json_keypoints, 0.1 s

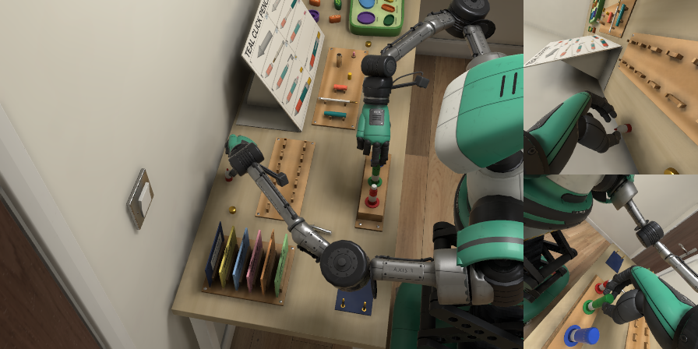R 345 -126 132, 1 6 -100, -10 99 6, 11, tips 15 33 124, 24 59 125, 6 58 125, -10 43 56, -22 42 51. L 702 -96 62, 49 -5 -87, 11 99 0, 25, tips 15 -27 124, 24 -67 125, 6 -66 125, -10 -41 66, -21 -39 60. Base. Camera 352 859 1298, 18 -60 -78, -98 -21 -6
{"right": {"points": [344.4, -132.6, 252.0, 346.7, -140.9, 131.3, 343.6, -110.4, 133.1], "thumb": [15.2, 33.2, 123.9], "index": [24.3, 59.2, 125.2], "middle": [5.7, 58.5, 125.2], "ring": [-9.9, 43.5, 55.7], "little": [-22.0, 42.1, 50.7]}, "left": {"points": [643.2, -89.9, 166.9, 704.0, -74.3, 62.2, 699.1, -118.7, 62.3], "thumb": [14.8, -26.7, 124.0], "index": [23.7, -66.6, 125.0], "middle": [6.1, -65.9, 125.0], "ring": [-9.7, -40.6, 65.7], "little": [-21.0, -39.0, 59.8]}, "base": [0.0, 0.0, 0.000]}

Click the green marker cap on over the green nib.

{"right": {"points": [343.8, -132.6, 247.6, 345.5, -135.6, 127.3, 343.5, -115.8, 128.4], "thumb": [17.2, 57.2, 114.9], "index": [21.3, 46.2, 120.2], "middle": [5.7, 47.5, 120.2], "ring": [-10.1, 42.8, 55.9], "little": [-21.5, 41.7, 51.1]}, "left": {"points": [643.1, -90.0, 167.1, 703.8, -74.5, 62.4, 698.9, -118.7, 62.5], "thumb": [14.9, -26.8, 124.0], "index": [23.7, -66.4, 125.0], "middle": [6.1, -65.9, 125.1], "ring": [-9.8, -40.6, 65.7], "little": [-20.8, -38.9, 59.8]}}
